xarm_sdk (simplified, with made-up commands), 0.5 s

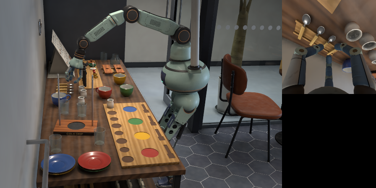R 697 157 85, 29 10 -95, -26 96 2, 34, tips 0 -25 146, 22 13 147, -22 12 146. Base. Camera 444 2246 834, -9 -92 -37, -100 7 5
arm.set_servo_cartesian([696.9, 156.6, 85.0, 178.5, 18.1, -165.2])
arm.set_gripper_position(206)
arm.move_thumb(0.0, -24.8, 146.2)
arm.move_index(22.1, 12.6, 146.8)
arm.move_middle(-22.2, 12.4, 146.5)
base.move(0.0, 0.0, 0.0)

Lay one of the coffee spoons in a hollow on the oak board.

arm.set_servo_cartesian([771.3, 80.7, 67.5, 175.2, 20.1, -175.1])
arm.set_gripper_position(209)
arm.move_thumb(0.0, -25.1, 146.3)
arm.move_index(22.5, 12.7, 146.9)
arm.move_middle(-22.6, 12.5, 146.6)
